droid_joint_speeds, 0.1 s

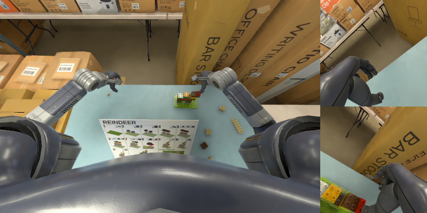R joints 71 47 -94 107 24 -70 41, 483 -239 935, -1 1 -100, 100 -8 -1, 48, tips 15 4 124, 15 90 124, 6 44 74, -10 40 66, -21 39 59. L joints 75 58 -101 108 35 -59 38, 474 251 943, 0 -1 -100, -100 7 0, 44, tips 15 -17 124, 23 -76 126, 6 -76 125, -10 -41 66, -22 -39 60. Torso joints 670. Base. Head 0 66. Camera 93 0 1508, 41 0 -91, 0 -100 0

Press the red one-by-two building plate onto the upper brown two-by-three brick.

[-0.05, -0.03, 0.01, -0.11, -0.03, 0.07, -0.01, 0.50, 0.000, 0.000, 0.000, 0.000, 0.000, 0.000, 0.000, 0.000, 0.000, 0.000, 0.000, 0.000, 0.000, 0.000, 0.000, 0.00, 0.00, 0.00, 0.00, 0.00, 0.00, 0.00, 0.54, 0.000, 0.000, 0.000, 0.000, 0.000, 0.000, 0.000, 0.000, 0.000, 0.000, 0.000, 0.000, 0.000, 0.000, 0.000, 0.001, 0.000, 0.000, 0.00, 0.00, 0.00]
